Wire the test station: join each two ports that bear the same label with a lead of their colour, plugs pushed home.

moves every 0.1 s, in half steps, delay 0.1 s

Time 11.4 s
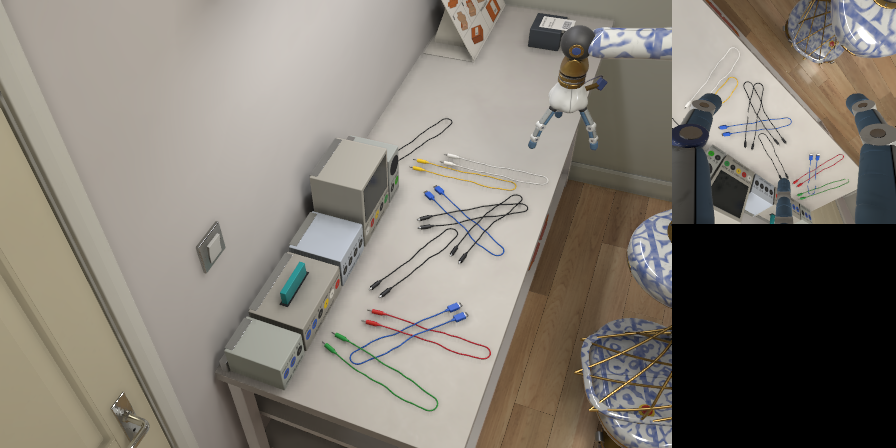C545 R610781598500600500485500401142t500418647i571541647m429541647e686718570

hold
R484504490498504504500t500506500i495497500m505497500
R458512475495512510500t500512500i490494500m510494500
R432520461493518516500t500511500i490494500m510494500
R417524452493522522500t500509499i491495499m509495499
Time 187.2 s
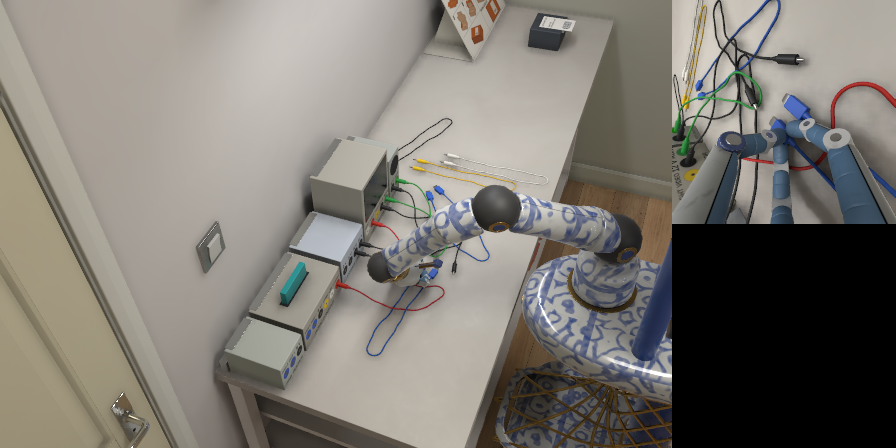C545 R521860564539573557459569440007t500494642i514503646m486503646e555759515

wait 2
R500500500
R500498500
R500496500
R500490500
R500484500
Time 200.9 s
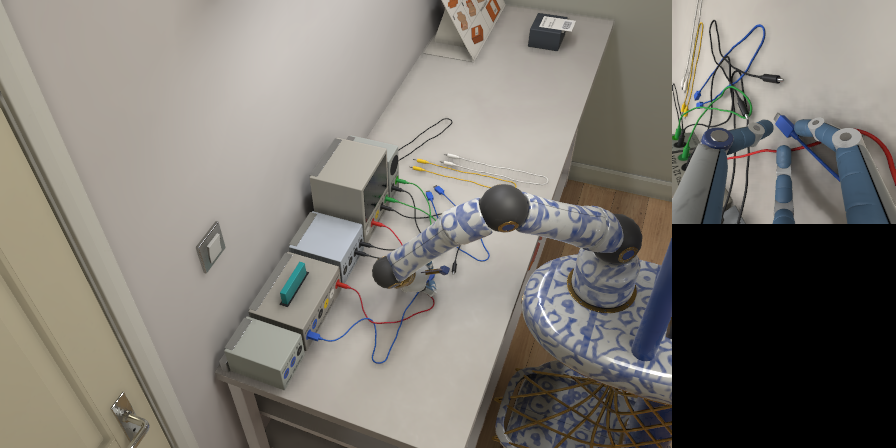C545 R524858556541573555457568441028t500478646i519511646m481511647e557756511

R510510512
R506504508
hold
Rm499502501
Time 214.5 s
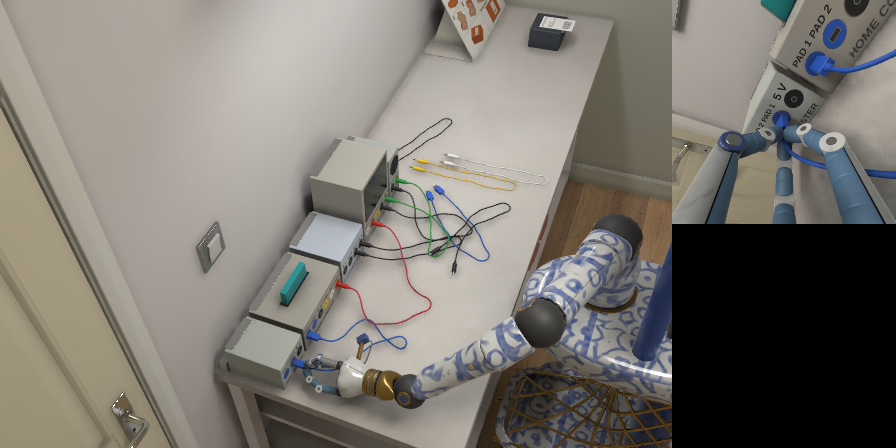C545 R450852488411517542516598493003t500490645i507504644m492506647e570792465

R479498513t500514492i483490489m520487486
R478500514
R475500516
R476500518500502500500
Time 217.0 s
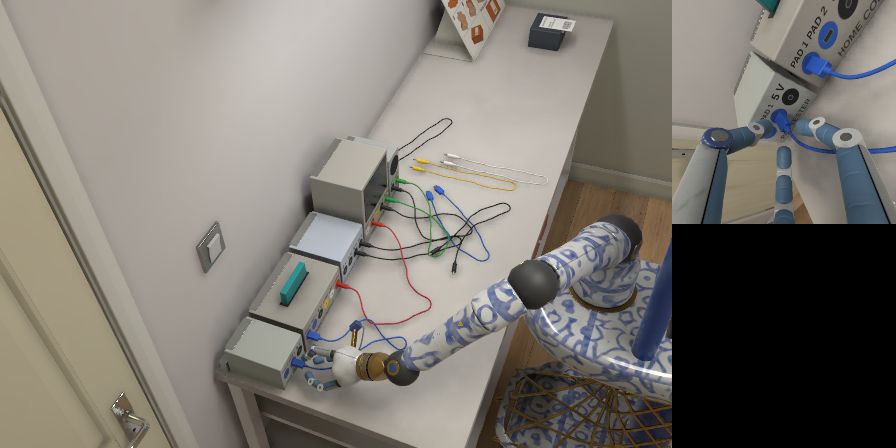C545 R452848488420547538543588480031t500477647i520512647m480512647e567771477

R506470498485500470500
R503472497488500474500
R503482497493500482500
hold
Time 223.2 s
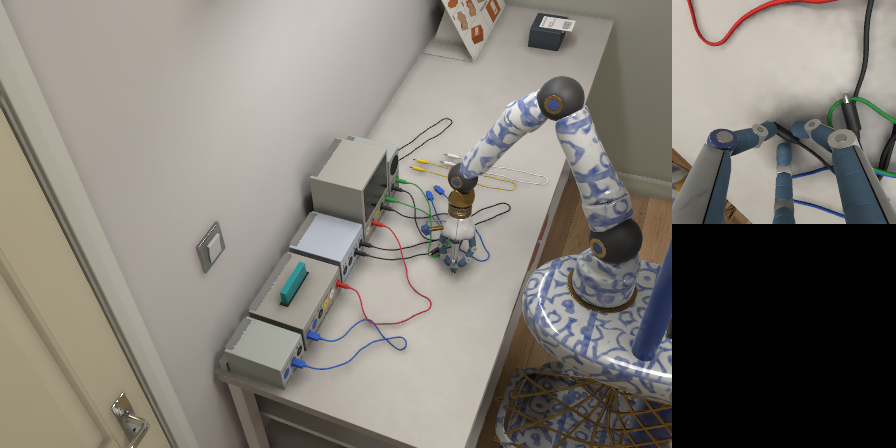C545 R545860568492596473525528593021t500482646i516509646m484509646e597736572

R499504498
R499504496502498499500t500500501i500501500
R499504493504498499500
R499504493504500499500
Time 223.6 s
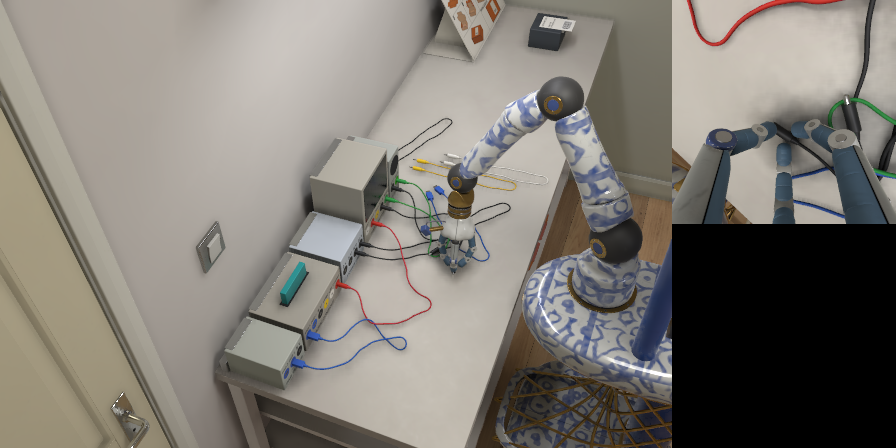C545 R545860568493596474525527593020t500482646i516509646m484509646e597736571

R499504493504500499500t500498502m499501501
R499504493t500497502
Rt500496502
R500504497502500499500m499500500
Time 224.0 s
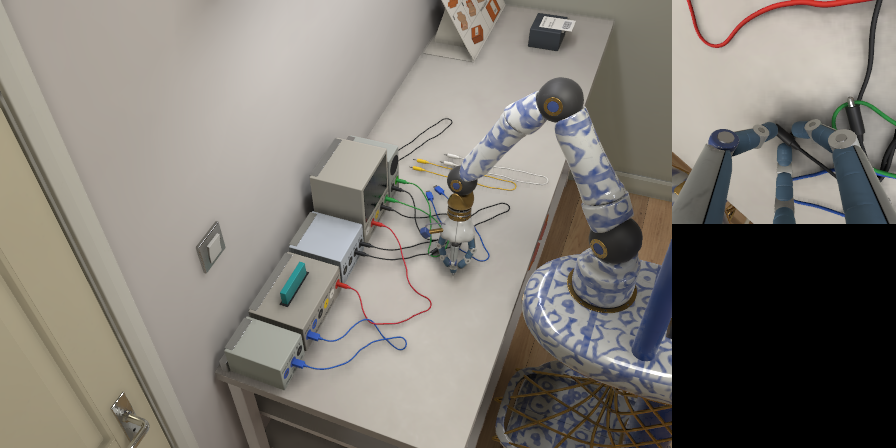C545 R544860567493597476525525594020t500483646i516509646m484510647e596735569

hold
Rt500497501
Rm499499500
hold
R502504499497500500500t500500501i496498500m503497500
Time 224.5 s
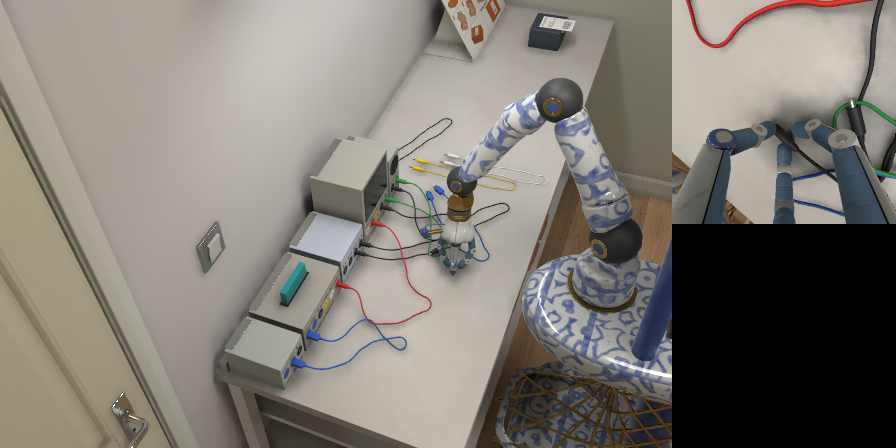C545 R544860567493597476525525594022t500481647i516509646m484509646e596735569

R502504499493500501500t500501500
R502504499487500503500i496498500m504498500
R502506499481498506500i496498500m504498500
R500506500480498504500i501500500m504498500
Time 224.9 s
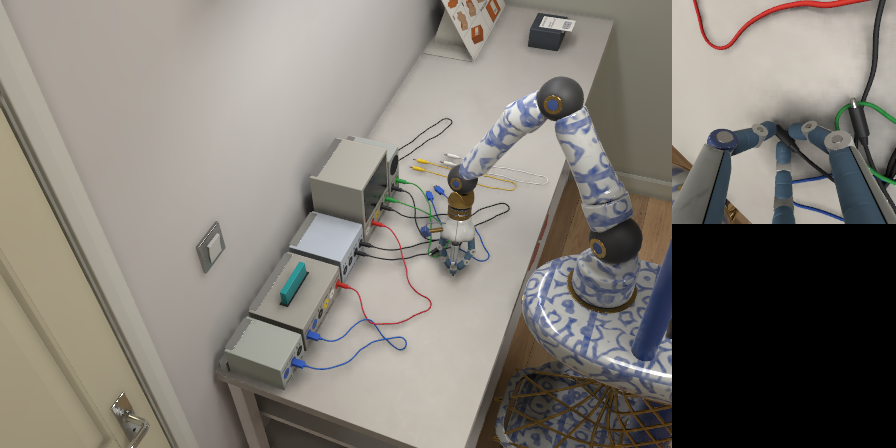C545 R544861566491595470525531592015t500481647i512507646m487507646e597736572

R499504498483500504500t500503499i498499499m502500499
R499502496490500503500t500507497i495498497m505498497
R499498498t500510496i490495495m509496495
R499496498i489495495
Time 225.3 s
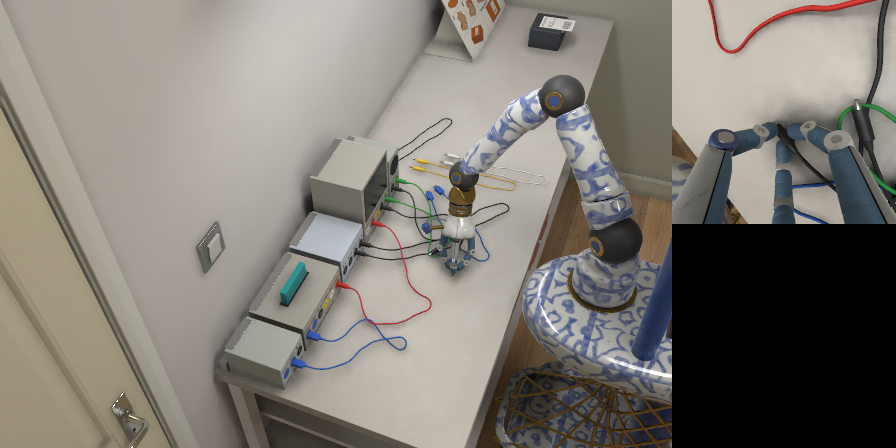C545 R544861566489591461523541588012t500484646i512506646m489506646e600739578

Rt500505498m509495495
Rm510496495
hold
hold
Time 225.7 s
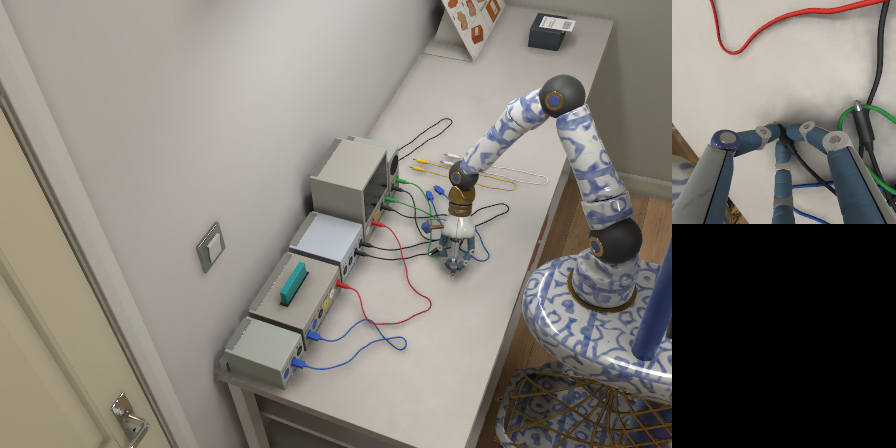C545 R544860566489591460523541588010t500486645i511506646m489505645e600739578

R500494500t500508496i484493491m516493491
R500484500t500510495i482492489m517492489
R501474502m518492489
R501464502m518493489
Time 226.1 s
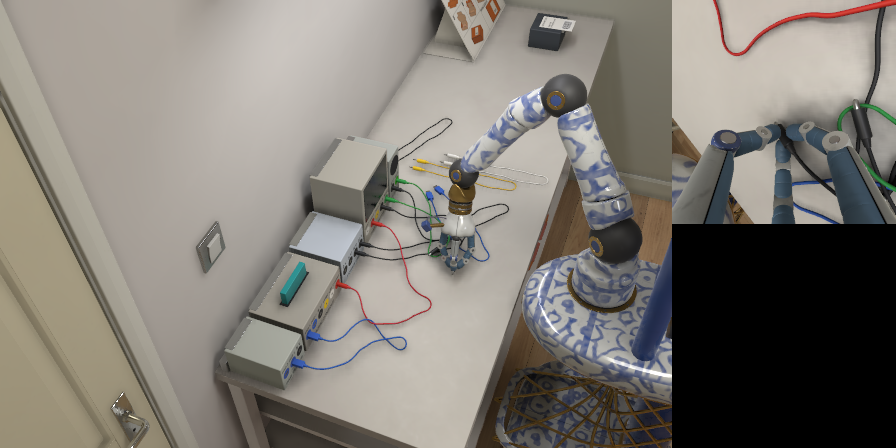C545 R544858566489591460523541588008t500487645i510505645m489505645e600738577

R501448504497508500500e528474481
R502430512496518501500t500508496
R503414519494528502500i482493489
R501402523493534504500
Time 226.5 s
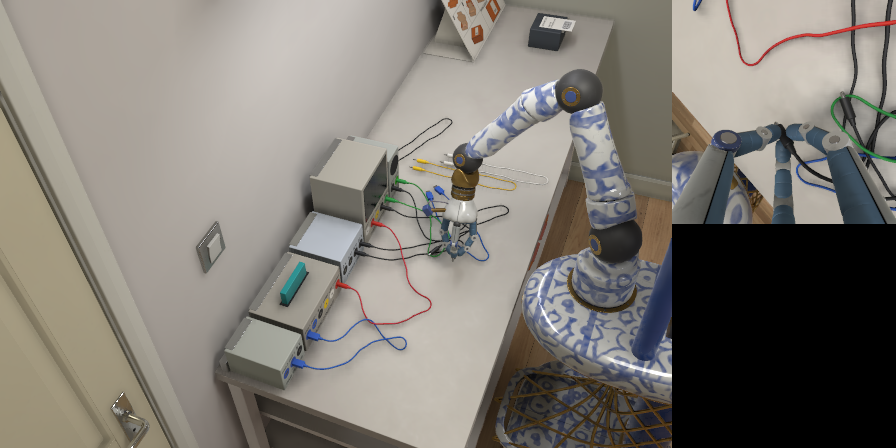C545 R544845568485590460531543585008t500487645i510505645m490505645e606732572

R502396527491536502500
R502396530493538504500
R502396530493538504500i481493489m519494489
R502396533493536504500
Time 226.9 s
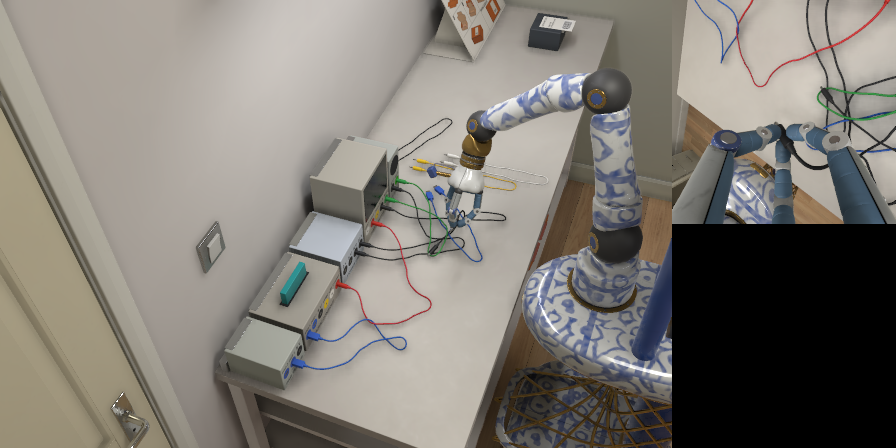C545 R544823574471588462551548571008t500487645i510506645m489505645e615723558

R501396536494536505500
R503398534492538506500
R502398533492538506500
R501396536494538505500
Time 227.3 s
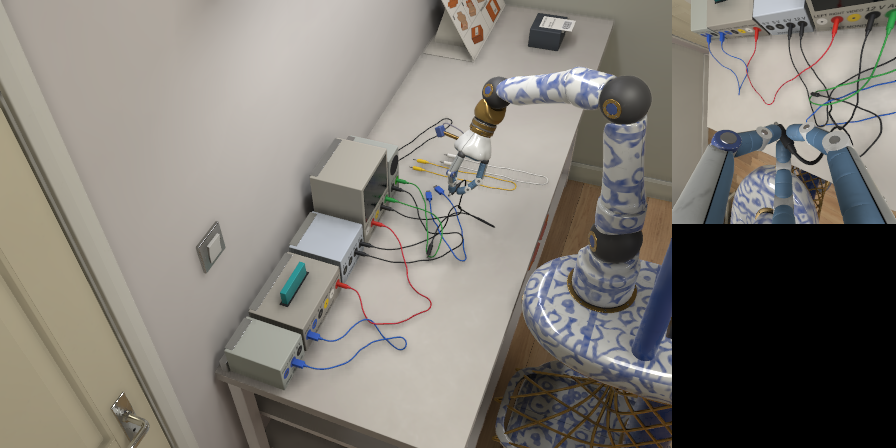C545 R545800581458585468567553552008t500488644i510506645m490505645e620719544

R502398533495538507500i480494488m519494489
R503398534497538508500
R503396534497536508500
R502396533497536508500t500507497m520494488
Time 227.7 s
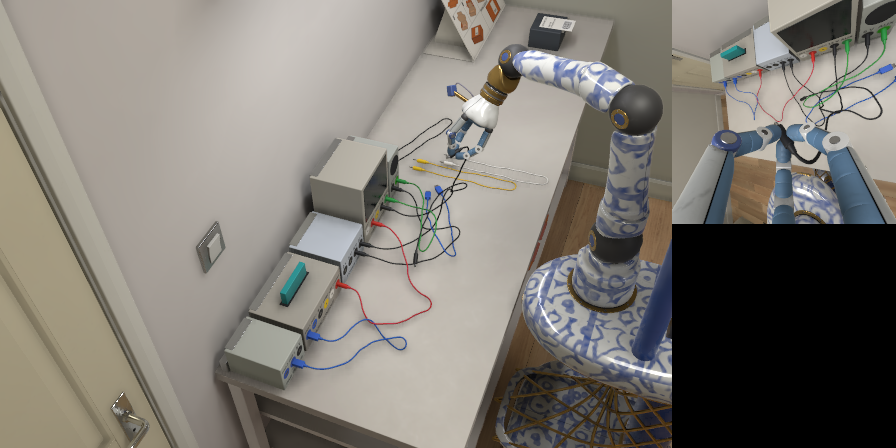C545 R545778589446582479576558530008t500488644i510506645m490506645e622717534

R503398534498538507500t500506497
R506400535498538507500
R510400536498536507500m520494488
R513400536499536508500
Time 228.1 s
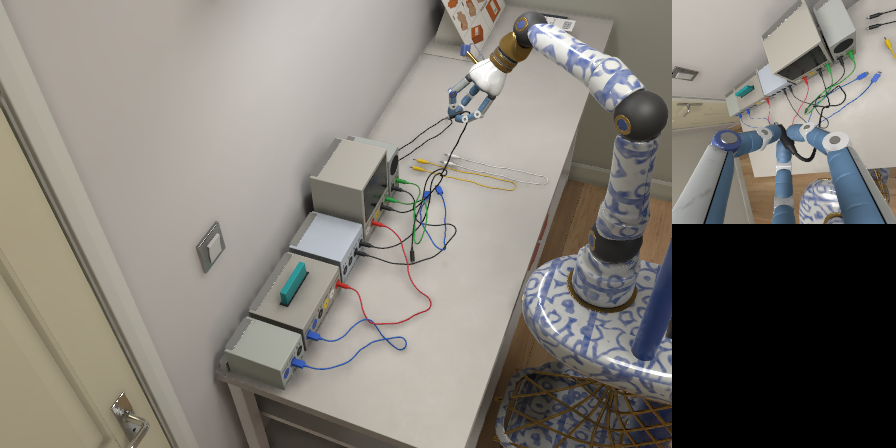C545 R546755597438578494578562508008t500488644i510506645m490506645e622717529

R520402538499538508500
R525404539501538507500i480493487
R531408542502536509500
R536410543502536509500i480494488
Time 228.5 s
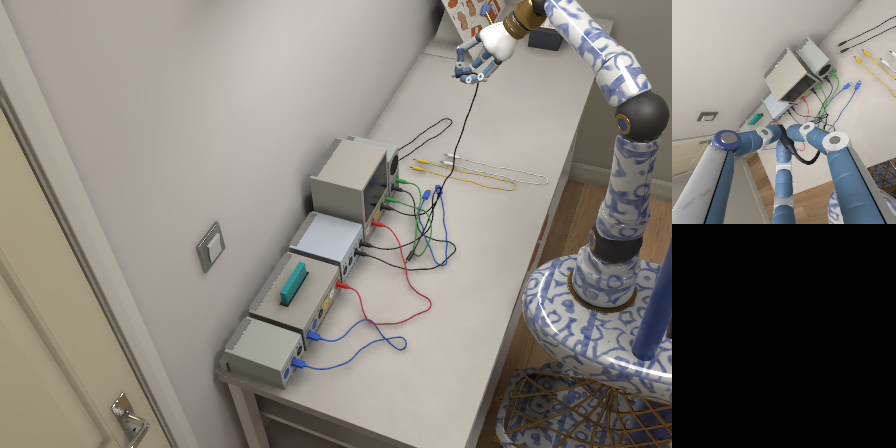C545 R550734605435575512573566486008t500488644i510506645m490506645e623717529

R542416543504534507500t500505497m520495488
R545422543502530506500t500505498
R544434539501520504500
R539448533
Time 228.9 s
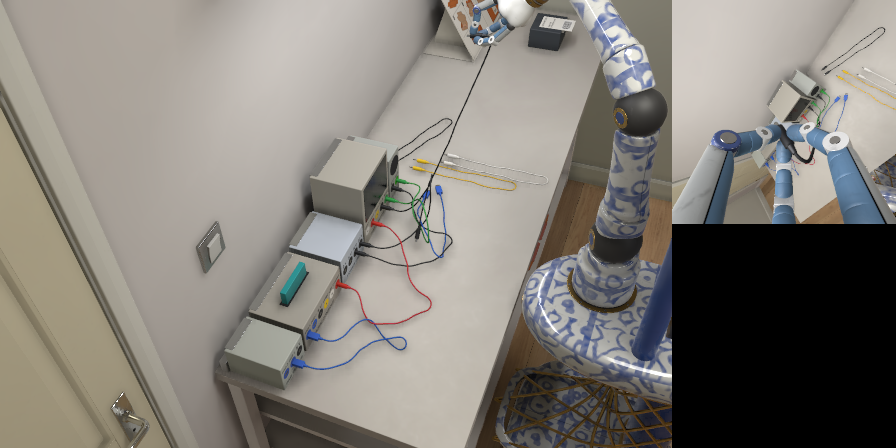C545 R560716615436571529565570471008t500488644i510507645m490506645e623717533

R531462524
R521474516
R512486511
hold
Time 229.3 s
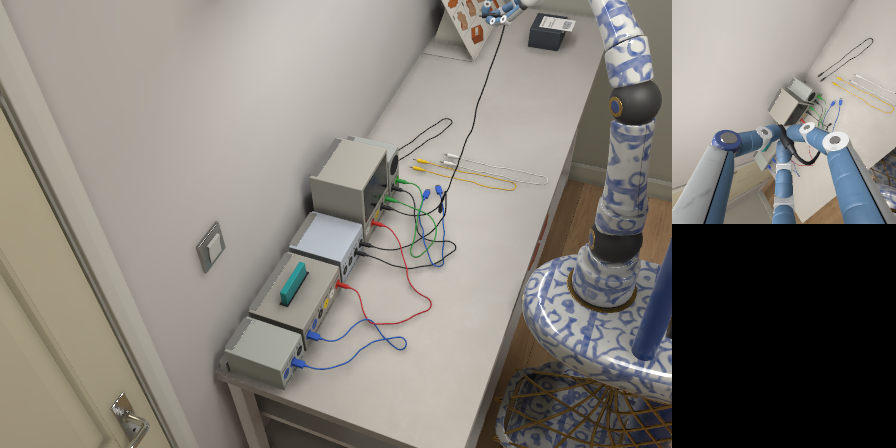C545 R566708620436571530564571470008t500488645i510507645m490506645e624718542

Rt500504498i480494487m521495487
hold
hold
Ri480494488m520495488
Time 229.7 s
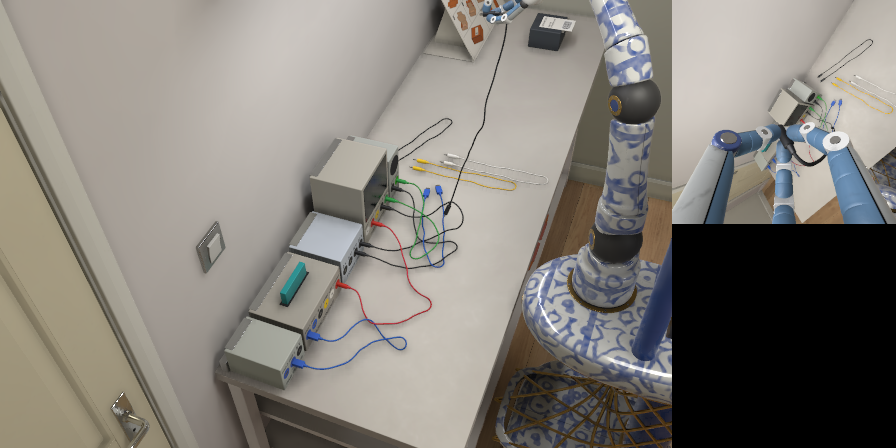C545 R566708620436571530564571470008t500487645i510506645m490506645e624718543

hold
hold
Rm521495487
hold
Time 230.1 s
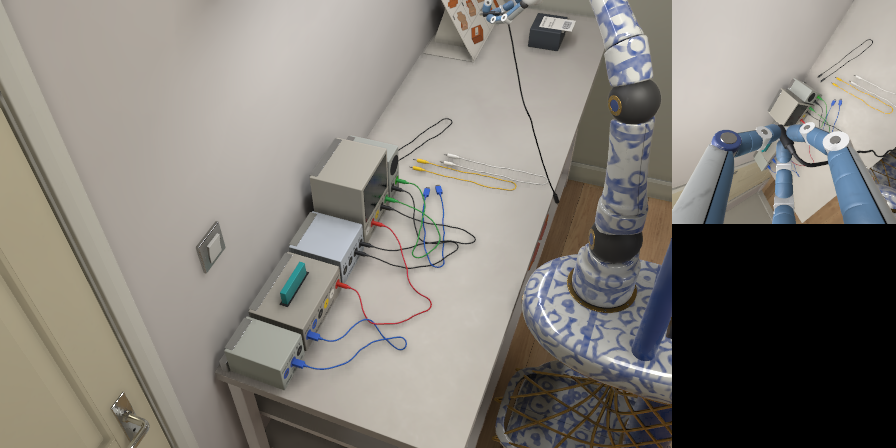C545 R566708620436571530564571470008t500487645i510506645m490506645e624718543

hold
Ri480495488m520495488
Rt500504498
hold
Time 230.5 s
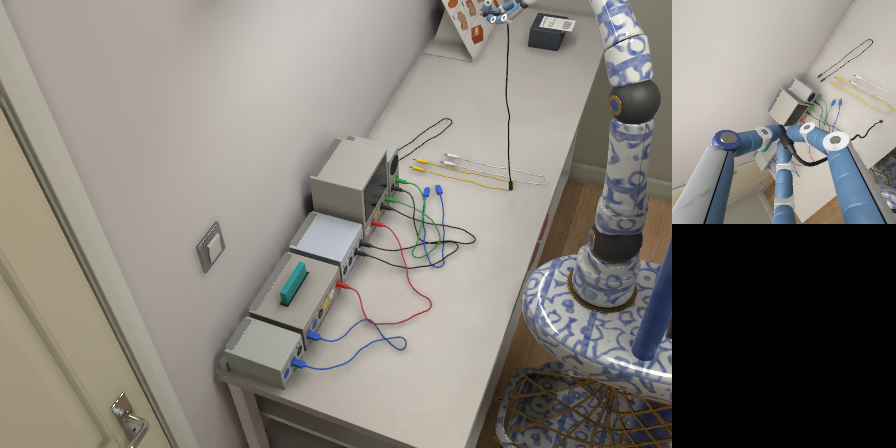C545 R566708620436571530564571470008t500487645i510507645m490506645e624718543

Ri479495488m521495488
Rt500503499
hold
hold
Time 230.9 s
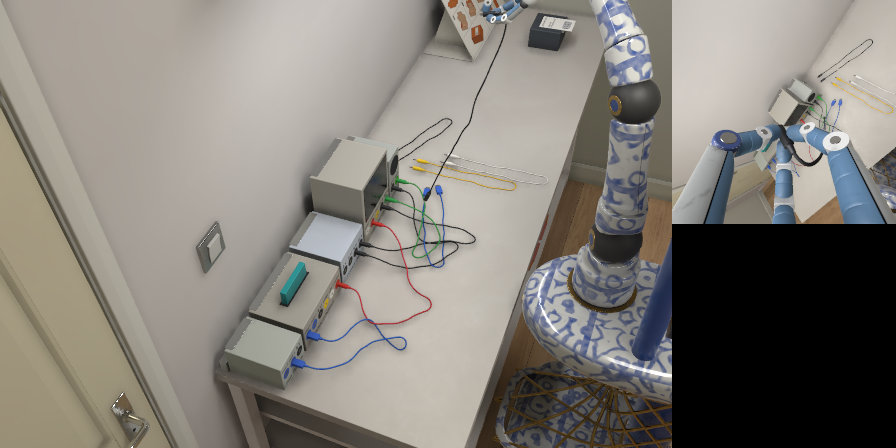C545 R566708620436571530564571470008t500487645i510507645m490506645e624718543

Ri479494487m521495487
hold
hold
hold
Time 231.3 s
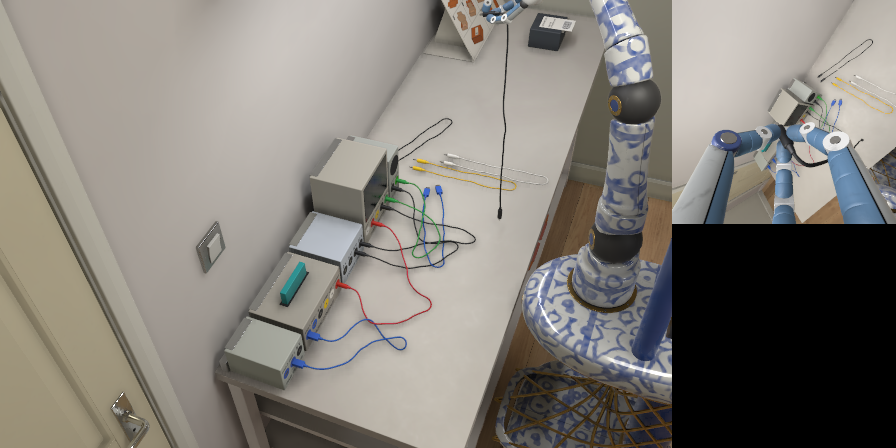C545 R566708620436571530564571470008t500487645i510506645m490506645e624718543

Ri479495487
hold
hold
hold
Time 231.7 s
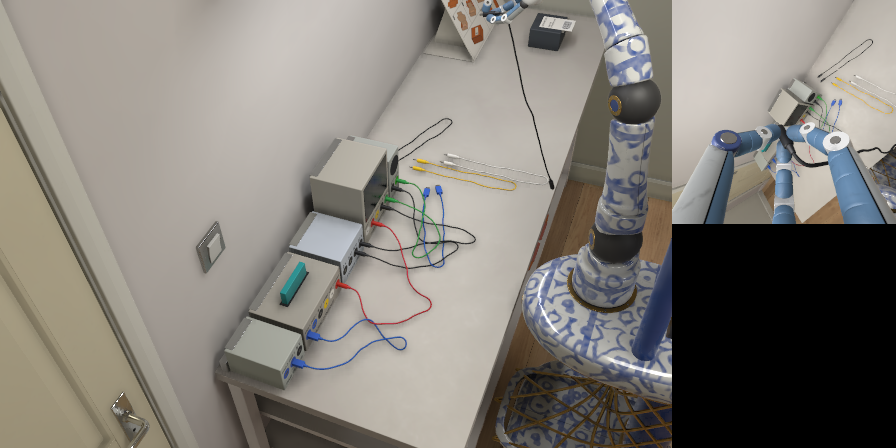C545 R566708620436571530564571470008t500487645i510506645m490506645e624718543

hold
hold
hold
hold
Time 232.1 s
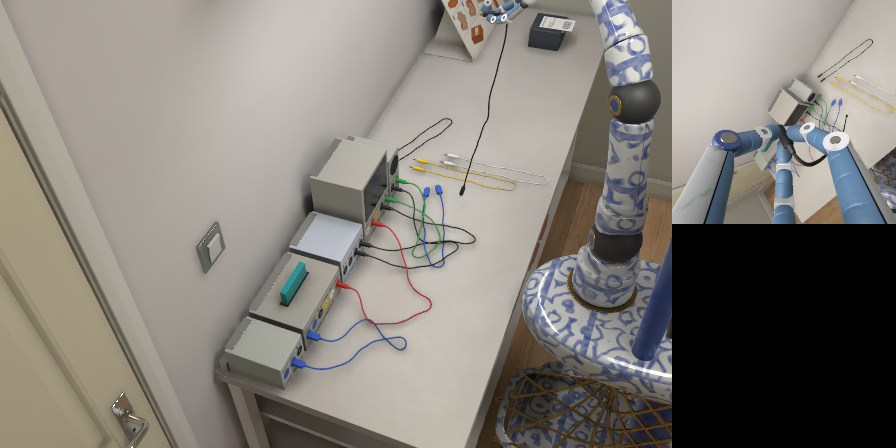C545 R566708620436571530564571470008t500487645i510506645m490506645e624718543

hold
hold
hold
hold
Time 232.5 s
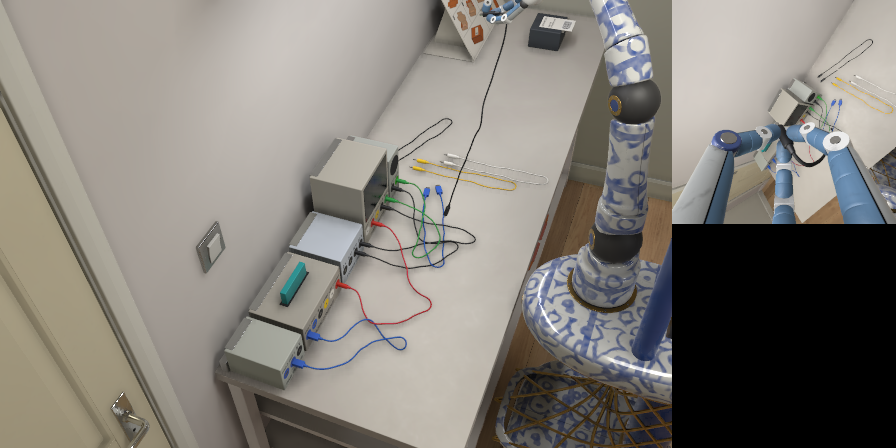C545 R566708620436571530564571470008t500487645i510506645m490506645e624718543

Rt500503499
hold
hold
hold
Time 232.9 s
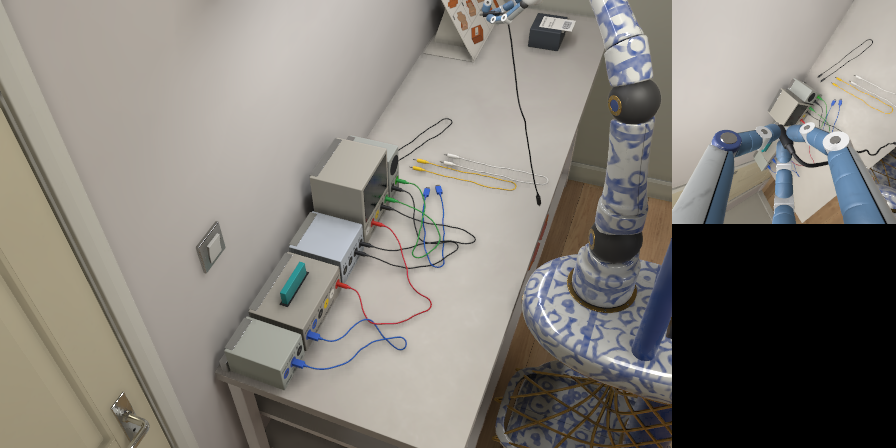C545 R566708620436571530564571470008t500487645i510506645m490506645e624718543

hold
hold
hold
hold
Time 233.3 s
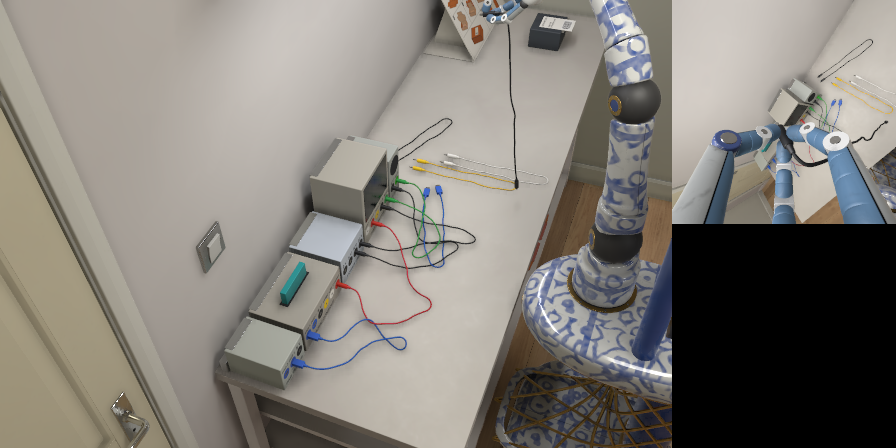C545 R566708620436571530564571470008t500487645i510506645m490506645e624718543

hold
hold
hold
hold
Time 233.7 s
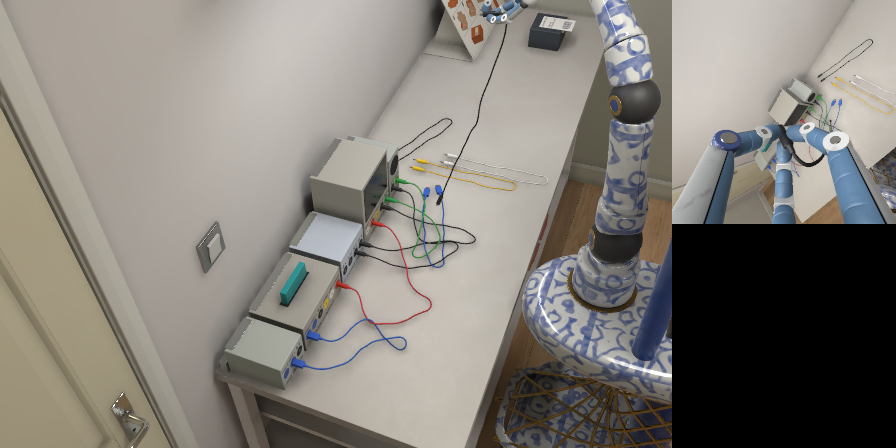C545 R566708620436571530564571470008t500487645i510506645m490506645e624718543

hold
hold
hold
hold
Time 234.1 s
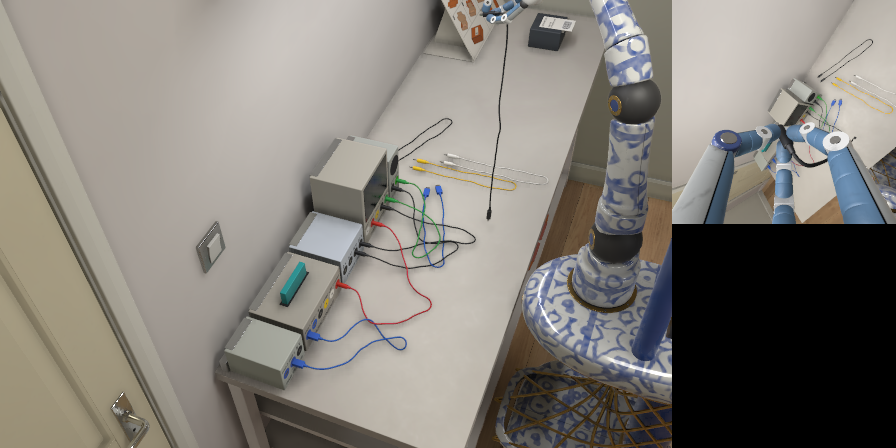C545 R566708620436571530564571470008t500487645i510506645m490506645e624718543

hold
hold
hold
hold
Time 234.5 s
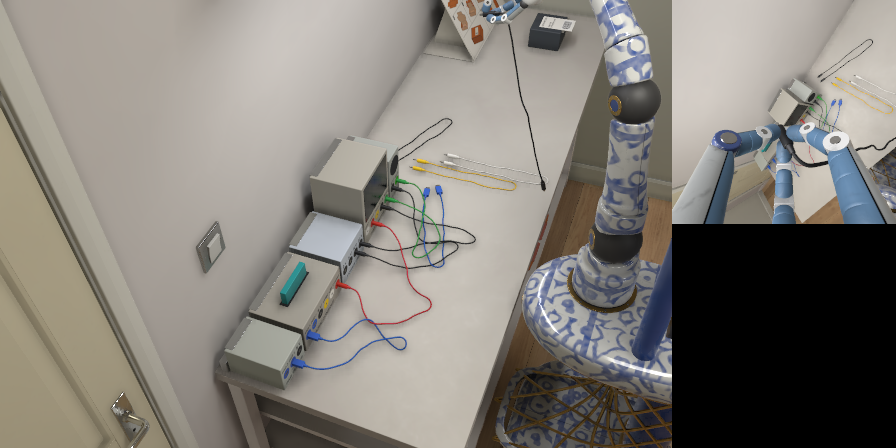C545 R566708620436571530564571470008t500487645i510506645m490506645e624718543

hold
hold
hold
hold
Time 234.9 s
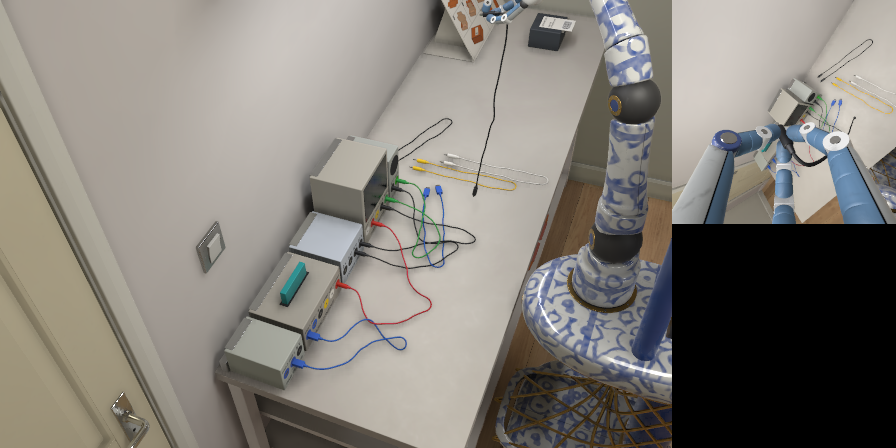C545 R566708620436571530564571470008t500487645i510506645m490506645e624718543

hold
hold
hold
hold
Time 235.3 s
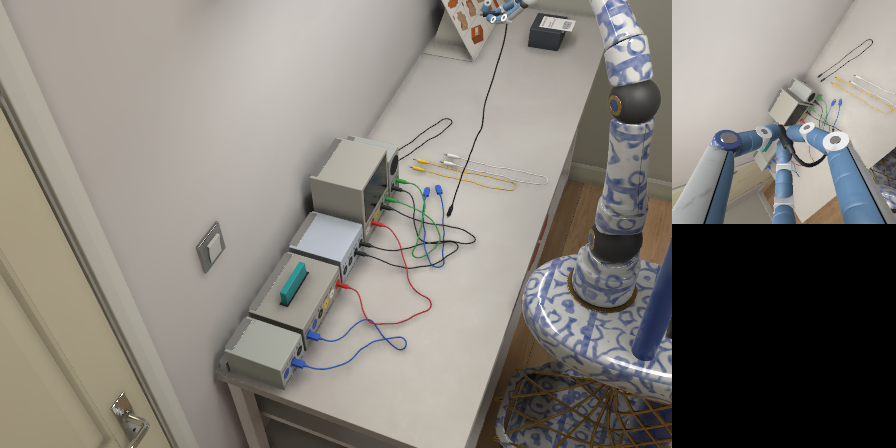C545 R566708620436571530564571470008t500487645i510506645m490506645e624718543

hold
hold
hold
hold
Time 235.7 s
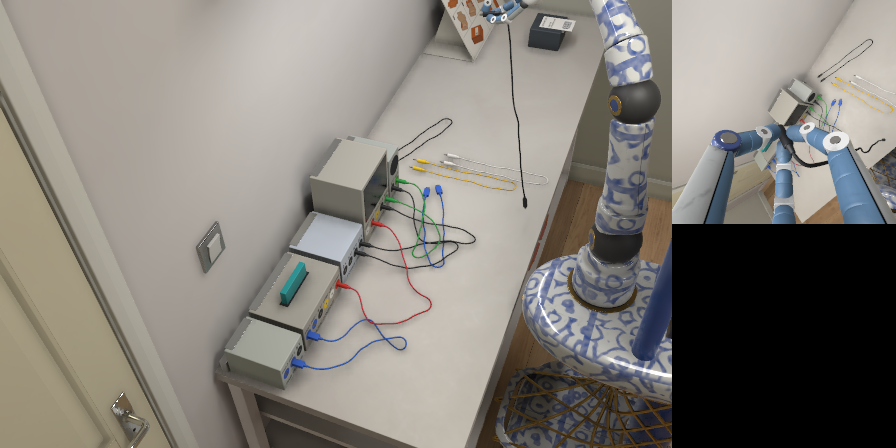C545 R566708620436571530564571470008t500487645i510506645m490506645e624718543

hold
hold
hold
hold
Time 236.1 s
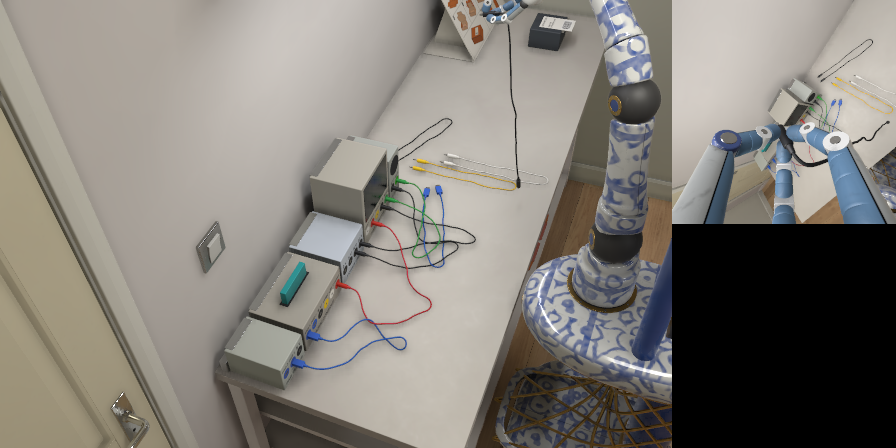C545 R566708620436571530564571470008t500487645i510506645m490506645e624718543

hold
R499512498
R496526495t500502499
R496534493
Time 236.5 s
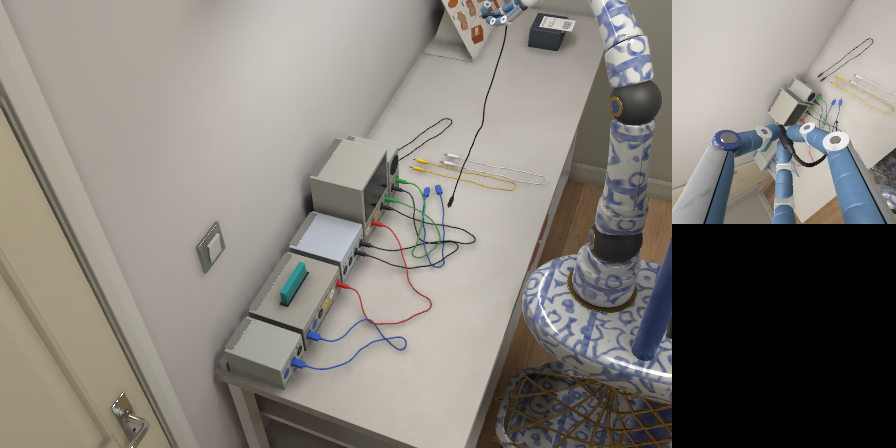C545 R566710620436571530564571470008t500487645i510506645m490506645e624718542

R496534493
R496532495
R496528495
R498526494
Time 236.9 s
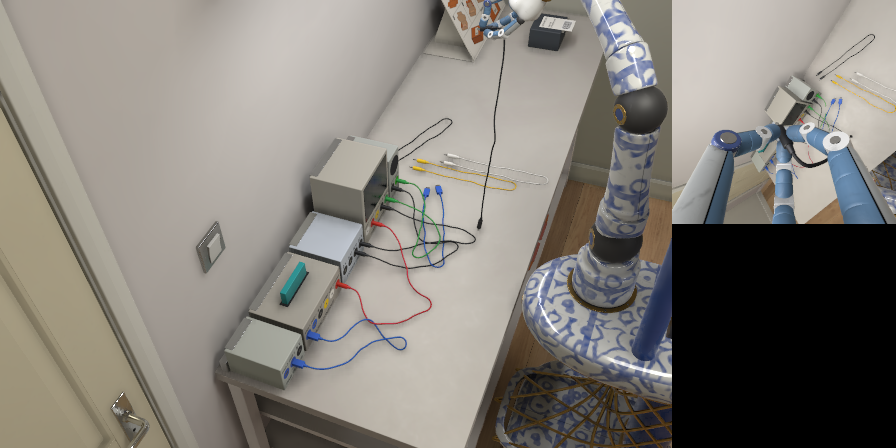C545 R565717619436571530564571470008t500487645i510506645m490506645e624717534

R498524494i479495487
R496522495
R496520495
R495522494
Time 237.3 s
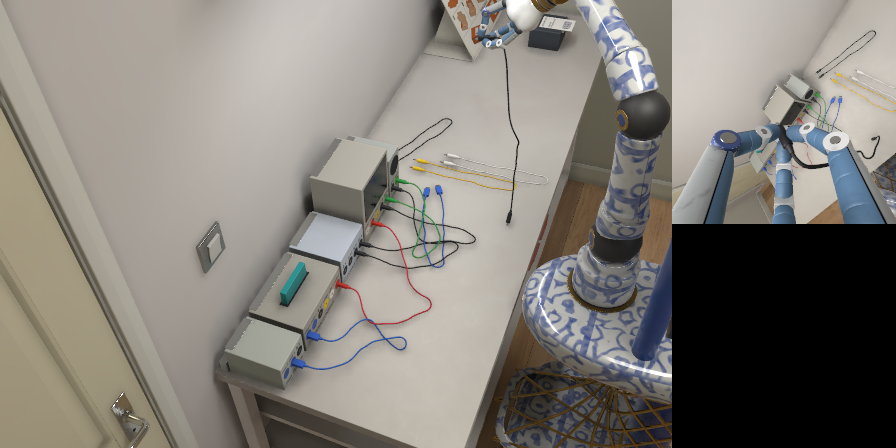C545 R564723617436571530564571470008t500487645i509506645m490506645e624717530

R495522494m521495487
R498524494
R498528494
R496530495
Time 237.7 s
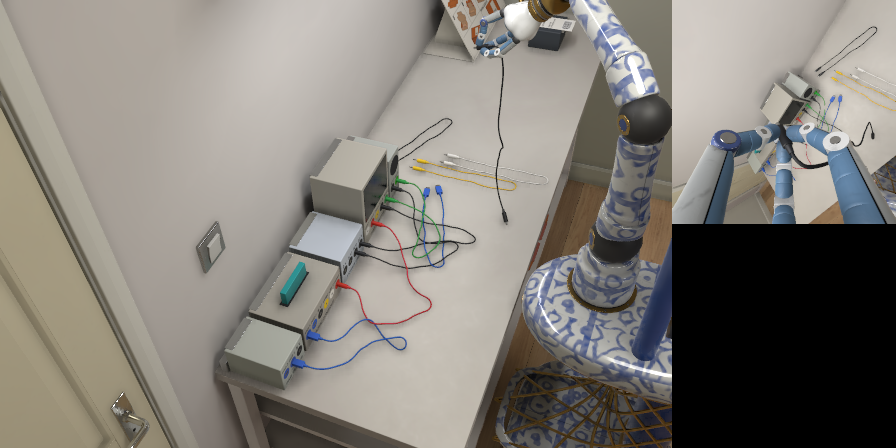C545 R563728616436571530564571470008t500487645i509506644m490506645e624717526

R494534492
R484544485502500499500t500503499
R471552475504500499500
R458566463508500501500
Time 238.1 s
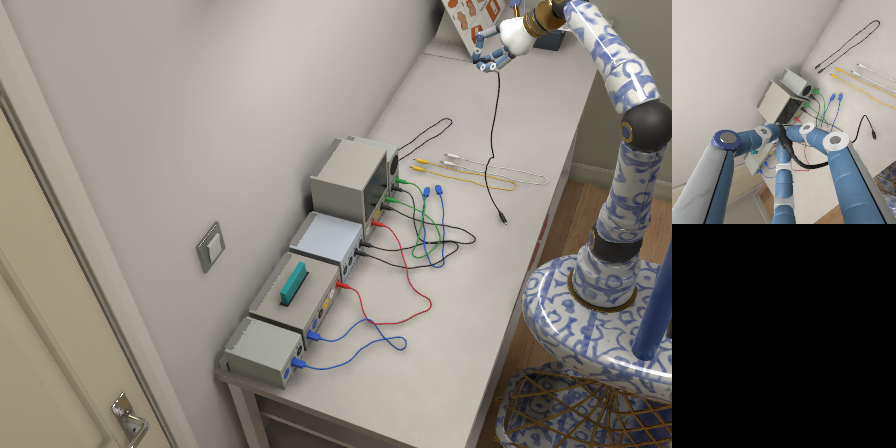C545 R560737614436570531564571471008t500487645i509506644m490506645e623717521

R452580456510502502500
R450586453510502502500e495512441
R448586455508500501500
R448586455510500499500
